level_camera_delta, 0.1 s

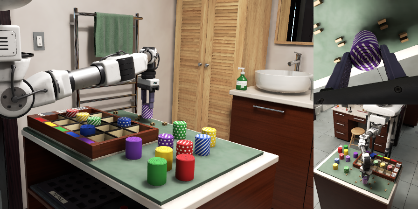R -32 310 1401, 0 100 0, -57 0 82, 47. Base. Camera 405, 1 22 98, 100 -3 0

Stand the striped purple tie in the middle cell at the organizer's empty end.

R493457475500500500496 B500500500
